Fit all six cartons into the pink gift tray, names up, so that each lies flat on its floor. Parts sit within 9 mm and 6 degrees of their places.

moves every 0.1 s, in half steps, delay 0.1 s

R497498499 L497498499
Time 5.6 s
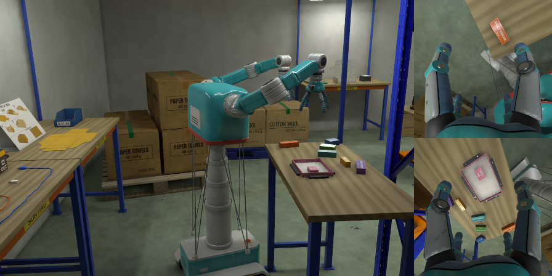C515 R627590689500600500469500595126t500427623i572500623m500572623r428500623e572562649 L613597809500600500530500405126t500573623i573500623m500427623r427500623e575561868

hold
L500498500
R500498500e495486498 L500498500e501496502
Re492476498 Le502490504
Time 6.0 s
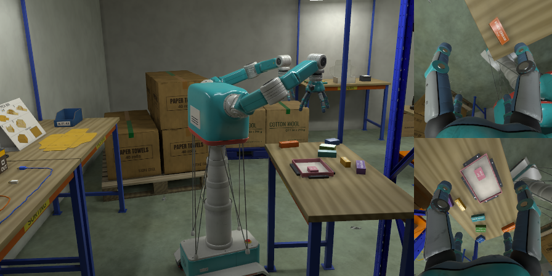C515 R627590689500600500469500595126t500427623i572500623m500572623r428500623e572561649 L613597809500600500530500405126t500573623i573500623m500427623r427500623e575560868

Re489470497 Le501488506
Re487468498 Le501490506
Re487464498 Le501486506
R500500500e489460497 L498500501e501484506
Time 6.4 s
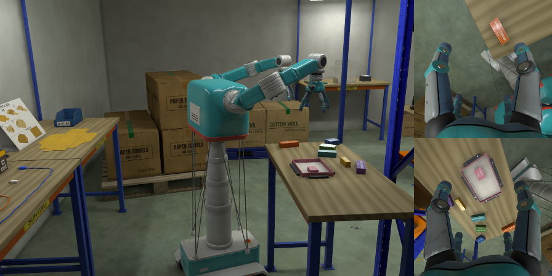C515 R627590689500600500469500595126t500427623i572500623m500572623r428500623e569554649 L613597809500600500530500405126t500573623i573500623m500427623r427500623e575557869

Re490458499 L498500501e501482506
Re490458499 Le503482505
Re492458498 Le502484504
Re495458498 Le502482504
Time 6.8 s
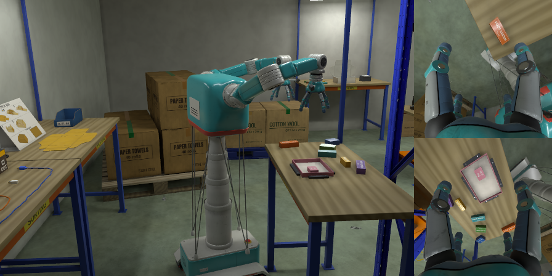C515 R627590689500600500469500595126t500427623i572500623m500572623r428500623e568545648 L613597809500600500530500405126t500573623i573500623m500427623r427500623e575553870

Re496460497 Le502482504
Re497460499 Le502482504
Re499462498 Le502482504
R499498498e501464497 Le501480502
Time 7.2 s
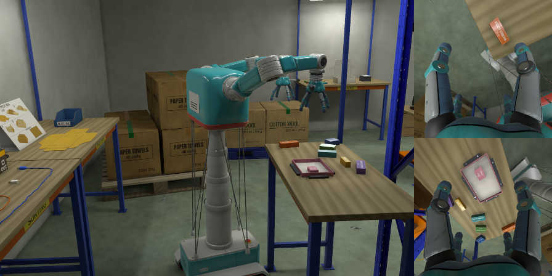C515 R627590689499600500469500595126t500427623i572500623m500572623r428500623e567536648 L613597809500600500530500405126t500573623i573500623m500427623r427500623e576549871

Re502462499 Le501480502
Re502466499 Le501484502
R498496501e504474498 Le501486502
Re502482499 L500496500e500490500
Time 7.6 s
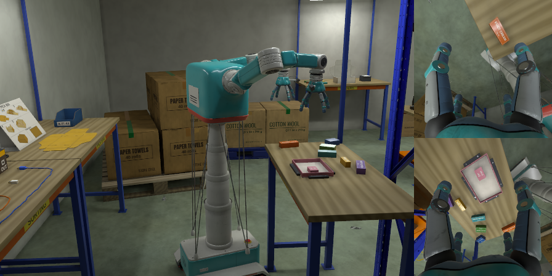C515 R627590689500600500469499595126t500427623i572500623m500572623r428500623e568529648 L613597809500600499530500405126t500573623i573500623m500427623r427500623e576545872

Re502486499 Le500492500
hold
hold
hold
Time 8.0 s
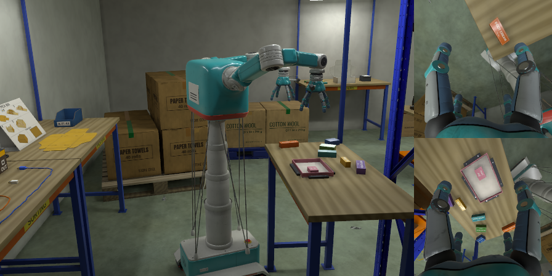C515 R627590689500600500469499595126t500427623i572500623m500572623r428500623e568527648 L613597809500600499530500405126t500573623i573500623m500427623r427500623e576544872

hold
E502501
E518506
E547516
E581527
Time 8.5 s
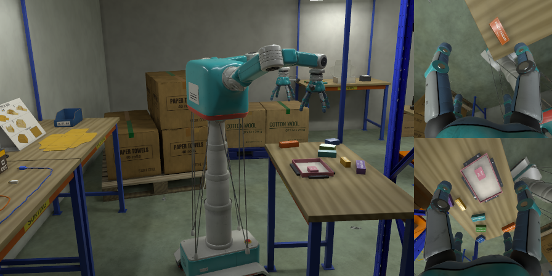C515 R627590689500600500469499595126t500427623i572500623m500572623r428500623e568528648 L613597809500600499530500405126t500573623i573500623m500427623r427500623e576544872

E610537
E625542
E623541
E604535
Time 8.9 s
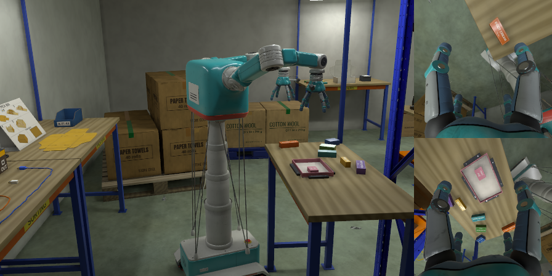C515 R627590689500600500469499595126t500427623i572500623m500572623r428500623e568527648 L613597809500600499530500405126t500573623i573500623m500427623r427500623e576544872

E572524
hold
hold
hold
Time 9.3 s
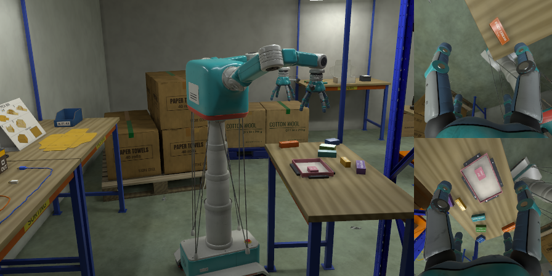C515 R627590689500600500469499595126t500427623i572500623m500572623r428500623e568527648 L613597809500600499530500405126t500573623i573500623m500427623r427500623e576544872

hold
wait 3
B500500498
B499500493
B498500485
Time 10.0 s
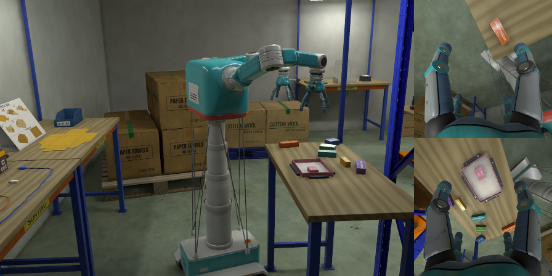C515 R627590689500600500469499595126t500427623i572500623m500572623r428500623e567527647 L613597809500600499530500405126t500573623i573500623m500427623r427500623e576544871

B497500476
R493496496 B495499468
L497496497 B494498463
B493497456
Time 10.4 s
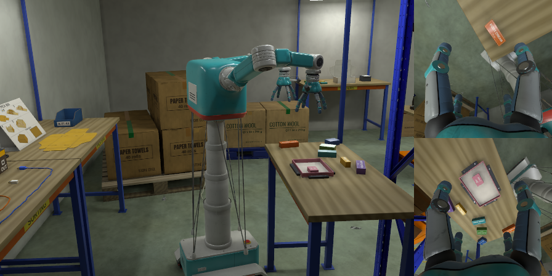C515 R618590681500600500476500597126t500427623i572500623m500572623r428500623e554527644 L613597802500600499523500403126t500573623i573500623m500427623r427500623e581544866

B493496448
B492495440
R498498498 B491494433
L498498498 B490492427
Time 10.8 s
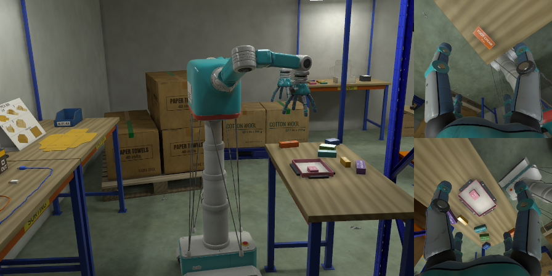C515 R600590668500600501490499599126t500427623i572500623m500572623r428500623e530527640 L612597789500600500509500400126t500573623i573500623m500427623r427500623e590544856

B489490420
B488489415
R498498500 B487487409
B487485403
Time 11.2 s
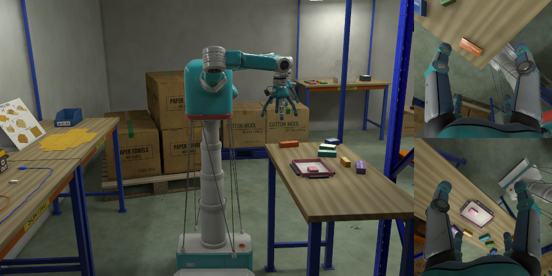C515 R572590654500600501509499600126t500427623i572500623m500572623r428500623e497527641 L607597770499600500490500400126t500573623i573500623m500427623r427500623e598544840

B488483398
R500498498500502500500 L500498498 B488481396
L500498498500502500500 B488479394
B489477391
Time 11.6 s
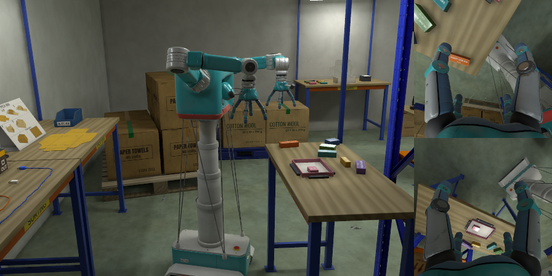C515 R537590645500600501532499595126t500427623i572500623m500572623r428500623e460527650 L597597750499600500468500405126t500573623i573500623m500427623r427500623e604544820

B490475389
B492473391
B492472391
B494470397
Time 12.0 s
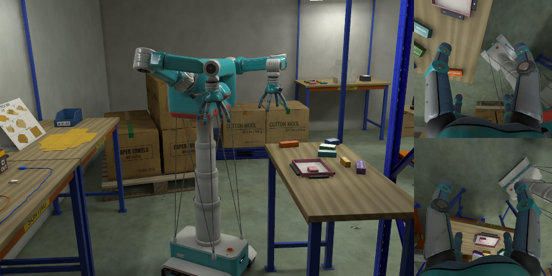C515 R496590645500600501555499583126t500427623i572500623m500572623r428500623e423527668 L581597731499600500444500417126t500573623i573500623m500427623r427500623e606544796

B494467408
B494465414
B494464422
L501498501 B494462423
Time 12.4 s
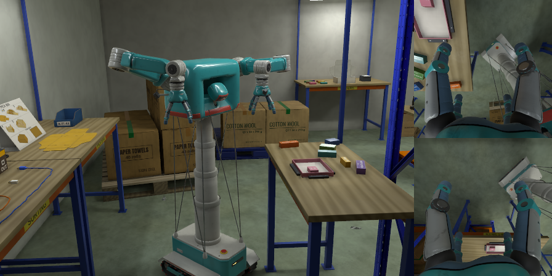C515 R464590651500600501572499569126t500427623i572500623m500572623r428500623e398527689 L566597717499600500428500431126t500573623i573500623m500427623r427500623e605544775

B494460431
R501498498 B494458442
R504498498 L503498500500498500500 B495457444
B496456450
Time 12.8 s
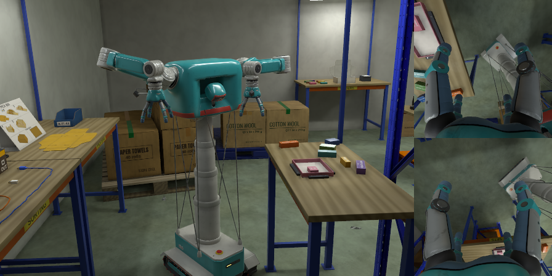C515 R442590660500600500582499557126t500427623i572500623m500572623r428500623e383527709 L552597709499600500417500444126t500573623i573500623m500427623r427500623e601544760

B497454469
R504500498500498500500 B497452484
B497452486
L500496504 B498451492
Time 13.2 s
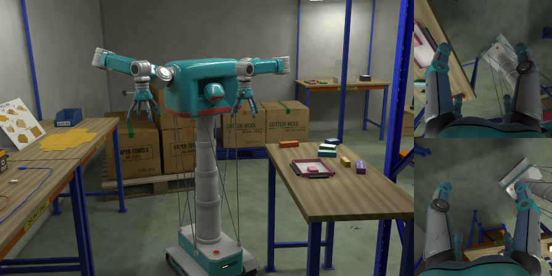C515 R431590666500600500587500549126t500427623i572500623m500572623r428500623e378527717 L545597704499600500413500451126t500573623i573500623m500427623r427500623e599544753

B503451498
L499498502 B512450505
R505500496 B522450518
R510500489 B531451521
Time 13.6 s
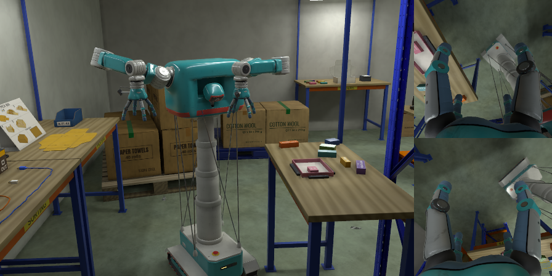C515 R426589666501600500589500545126t500427623i572500623m500572623r428500623e378527717 L542596699500600500411500455126t500573623i573500623m500427623r427500623e600544743

R505498494 B540452521
B547453521
B554454522
L502498501 B559455522
